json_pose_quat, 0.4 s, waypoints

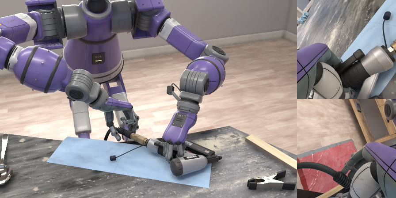R 460 0 22, 35 16 -92, -42 91 0, 38, tips 15 20 124, 24 73 125, 6 73 125, -10 41 65. L 616 109 16, 8 6 -99, -62 79 0, 14, tips 15 -32 124, 21 -61 126, 9 -60 126, -10 -43 56. Camera 1309 -187 633, -83 26 -49, 31 95 -2
{"right": {"position": [0.460, 0.000, 0.022], "rotation": [0.190, -0.210, 0.958, 0.041], "gripper": 0.038, "thumb": [0.015, 0.020, 0.124], "index": [0.024, 0.073, 0.125], "middle": [0.006, 0.073, 0.125], "ring": [-0.010, 0.041, 0.065]}, "left": {"position": [0.616, 0.109, 0.016], "rotation": [0.048, -0.325, 0.944, 0.015], "gripper": 0.014, "thumb": [0.015, -0.032, 0.124], "index": [0.021, -0.061, 0.126], "middle": [0.009, -0.060, 0.126], "ring": [-0.010, -0.043, 0.056]}}

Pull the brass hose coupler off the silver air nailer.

{"right": {"position": [0.488, 0.022, 0.028], "rotation": [0.144, -0.211, 0.966, 0.034], "ring": [-0.010, 0.041, 0.066]}, "left": {"position": [0.616, 0.109, 0.017], "rotation": [0.046, -0.326, 0.944, 0.017], "gripper": 0.000, "thumb": [0.020, -0.073, 0.103], "index": [0.019, -0.037, 0.116], "middle": [0.005, -0.040, 0.115]}}
